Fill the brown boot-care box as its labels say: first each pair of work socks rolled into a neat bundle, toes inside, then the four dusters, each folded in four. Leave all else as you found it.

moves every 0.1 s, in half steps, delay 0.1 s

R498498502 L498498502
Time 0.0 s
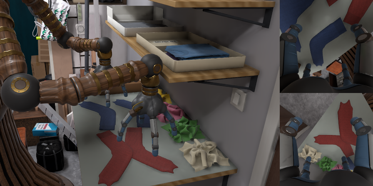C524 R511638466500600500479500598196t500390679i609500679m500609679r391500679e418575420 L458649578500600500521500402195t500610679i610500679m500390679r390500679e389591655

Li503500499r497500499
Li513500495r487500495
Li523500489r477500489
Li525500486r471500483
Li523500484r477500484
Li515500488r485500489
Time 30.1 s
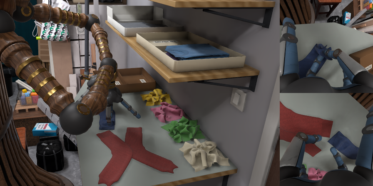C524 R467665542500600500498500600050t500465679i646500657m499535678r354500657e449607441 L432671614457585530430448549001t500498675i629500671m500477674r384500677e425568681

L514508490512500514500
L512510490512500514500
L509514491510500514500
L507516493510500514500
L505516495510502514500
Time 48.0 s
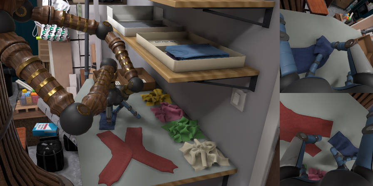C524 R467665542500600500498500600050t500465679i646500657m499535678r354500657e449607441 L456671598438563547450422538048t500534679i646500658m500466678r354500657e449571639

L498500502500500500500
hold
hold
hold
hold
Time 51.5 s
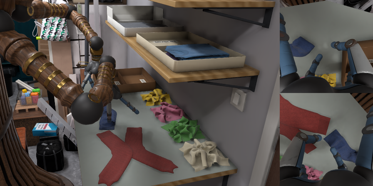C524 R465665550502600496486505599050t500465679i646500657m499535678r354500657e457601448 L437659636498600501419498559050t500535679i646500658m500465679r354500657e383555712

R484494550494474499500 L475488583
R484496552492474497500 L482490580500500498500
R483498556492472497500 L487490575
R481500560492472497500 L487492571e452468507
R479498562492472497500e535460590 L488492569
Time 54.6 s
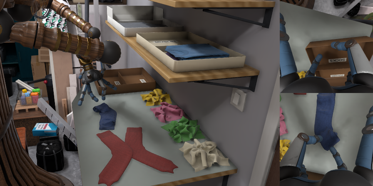C524 R445667606537588471430547554043t500469679i646500657m499531678r354500657e466575538 L430655680500600500418500558050t500535679i646500658m500465679r354500657e344539719

R484522514480498473500t500502499i499500500m500497499r501500500e433466607
R491524507487500480500t500507497i498500502m500490495r502500502e443476580
R496526501494500489500t500495503i503500498m500507504r497500498e463498545
R503530496e481512517
R503530492e489520504
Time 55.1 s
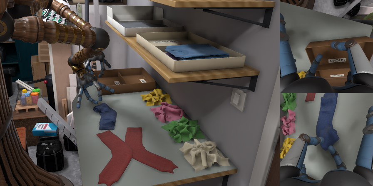C524 R442673610554573459442568544027t500476676i645500659m500522675r355500658e452568562 L430655681500600500418500558050t500535679i646500658m500465679r354500657e345539719

R503516494500500500500i501500499
hold
Rm500501500 L498498498
hold
hold
Rm500502500
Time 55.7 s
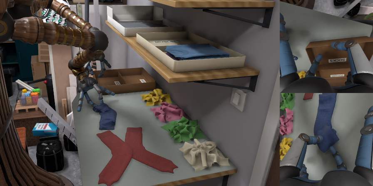C524 R443677609554573459442568544039t500471679i645500659m500529679r355500659e451571562 L430655680500600500418500558050t500535679i646500658m500465679r354500657e345538719

Rt500502500m499500500
R500500498t500505500m500496500
R501502496t500505500
R501504496t500506500m500496500
R501504496t500506500m500495500
R501502496t500505500
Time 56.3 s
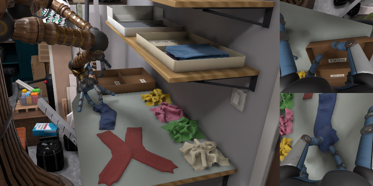C524 R443678609554573459442568544028t500477679i645500659m500524678r355500659e451571562 L430655680500600500418500558050t500535679i646500658m500465679r354500657e345538719

R503504494t500506500m500496501
Rt500506500m500495500
R501502496t500506500m500495500
R501504494t500506500m500495500
R501504494t500506500m500495500
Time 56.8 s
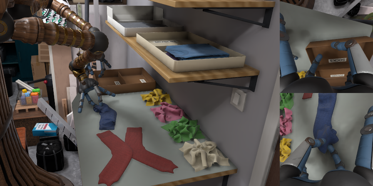C524 R444679609554573459442568544013t500486679i645500659m500518679r355500659e451572562 L430655680500600500418500558050t500535679i646500658m500465679r354500657e345538719

R503502496t500506499m500495500
R503502496t500506499m500495500
R501502496t500506499m500494499
R501502496t500506500m500494499
R501502496t500504500m500493499
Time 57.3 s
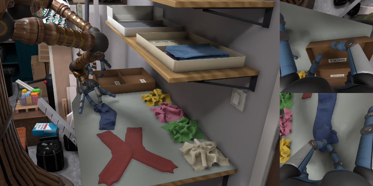C524 R445680608554573459442568544002t500491680i645500659m500513680r355500659e451572561 L430655680500600500418500558050t500535679i646500658m500465679r354500657e345538719

Rt500511494i500500499m500487493r500500499
Rt500524485i497500502m500471481r503500502
Rt500535476i494500505m500458466r506500505
R501500496t500536476i493500505m500457465r507500505
Ri494500504r506500504
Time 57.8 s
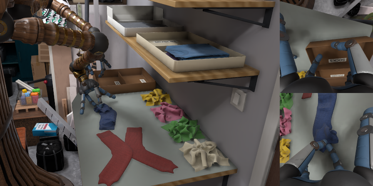C524 R445680608554573459442568544000t500492681i637500665m500511680r363500665e451572561 L430655680500600500418500558050t500535679i646500658m500465679r354500657e345538719

Ri496500503r504500503
Ri499500501r501500501
hold
R503494496505504507500
R505486495512510514500
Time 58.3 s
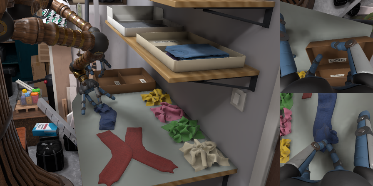C524 R445680608554574459441568545000t500493682i630500671m500512680r370500671e451572561 L430655680500600500418500558050t500535679i646500658m500465679r354500657e345538719

R507480493515514518500i499500500r501500500
R507476491517514521500m500456464
R510476489517514519500
R510478489517514519500i495500503r504500502
R512480488519514519500i493500504r507500504e539490439
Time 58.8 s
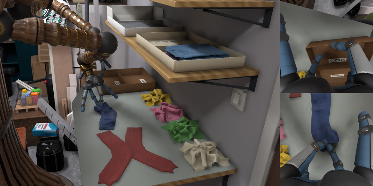C524 R447675606535587466438549561000t500493681i628500671m500512681r372500671e463569547 L430655680500600500418500558050t500535679i646500658m500465679r354500657e345538719

R514480486520514517500r507500504
R515482484520514517500r506500503
R513482482520514517500i497500501
R515484478520514517500r503500501
R515486478520514515500i497500501r503500501
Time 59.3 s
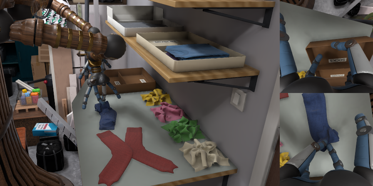C524 R450670603516597480441526577000t500493681i620500675m500512681r380500676e473568527 L430655680500600500418500558050t500535679i646500658m500465679r354500657e344538719

R514490476520514515500i497500501r503500501
R514490476522514515500i496500501r503500501e517512416
R514492474522514513500i497500501
R512494474522514513500
R510496473522514513500
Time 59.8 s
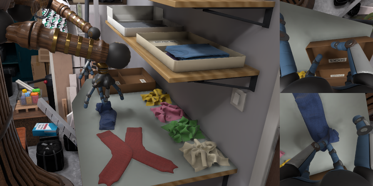C524 R454668597501600499450501587000t500493681i616500677m500512681r385500677e479571503 L430655680500600500418500558050t500535679i646500658m500465679r354500657e344539719

R510496473523514511500
R508500473523514511500
R508502473525514512500
R506504473525514510500e479530410
R506506471523514508500e474530415
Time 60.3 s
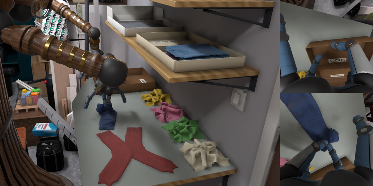C524 R457668591491597522464476590000t500493681i615500677m500512681r385500677e476579477 L430655680500600500418500558050t500535679i646500658m500465679r354500657e344539719

R502508472523514508500
R502510474525514508500
R502510476525514508500
R501512478525514508500
R499516480525514506500
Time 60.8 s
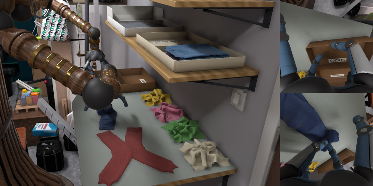C524 R458670585489589545478454586000t500493681i615500677m500512681r385500677e466590453 L430655680500600500418500558050t500535679i646500658m500465679r354500657e344539719

R499516482525514506500
R498518484526514504500
R498518486526514504500
R496518487526514504500
R497520491526514502500
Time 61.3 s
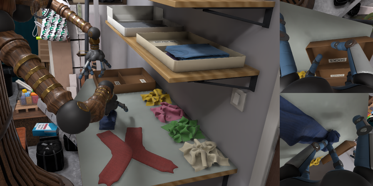C524 R458675582493575566492433574000t500493681i615500677m500512681r385500677e448603435 L430655680500600500418500558050t500535679i646500658m500465679r354500657e344539719

R497514493518510501500
hold
hold
R500500500
hold
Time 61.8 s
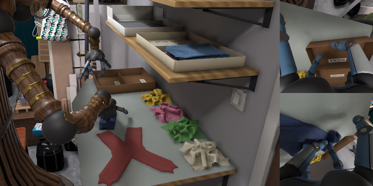C524 R458677582496567574496426567000t500493681i615500677m500512681r385500677e438609429 L430655680500600500418500558050t500535679i646500658m500465679r354500657e344539719

hold
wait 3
R498498498t500529479i504500498m500461469r496500498
R498496498t500510490i514500493m500480484r485500492
R498494498t500492496i523500487m500502496r478500487
R498494498t500485500i521500487m500510499r477500486
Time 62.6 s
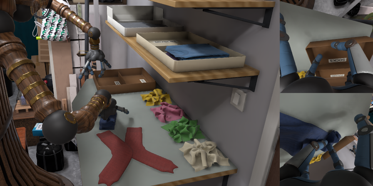C524 R458677582496567574496426567000t500492680i623500673m500512679r377500673e438609429 L430655680500600500418500558050t500535679i646500658m500465679r354500657e344539719

R498494498t500484499i516500489m500512500r482500487
R498494498i511500491m500511502
R498494498t500497499m500504501r496500496
R498494498t500501501r495500496
Rt500502501i503500497r497500497
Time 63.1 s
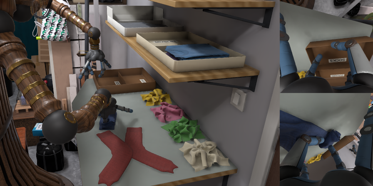C524 R458676581496567574497426567027t500476678i644500660m500523679r358500661e439609429 L430655680500600500418500558050t500535679i646500658m500465679r354500657e344539719

Rm500499500r496500496
hold
Rr499500499
hold
R498498498t500498500m500502500
R500490490t500492500m500508500
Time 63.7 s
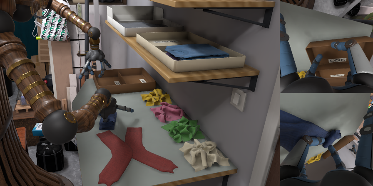C524 R458675581496567574496426567024t500478679i644500660m500522679r354500657e439609429 L430655680500600500418500558050t500535679i646500658m500465679r354500657e344539719

R499484482t500492500m500509500
R498482484494500499500
R499482492486498500500
R498482502480498499500t500499500
R497484508474498498500
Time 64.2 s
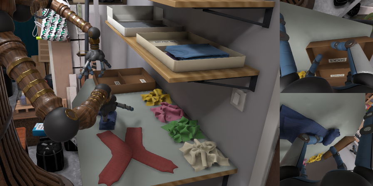C524 R458671579496572569496431572041t500470679i644500660m500531679r354500657e441606428 L430655680500600500418500558050t500535679i646500658m500465679r354500657e344539719

R499482510470498498500
R498482512468498497500
R496484514468498497500
R496484516466498497500
R495488518464498497500
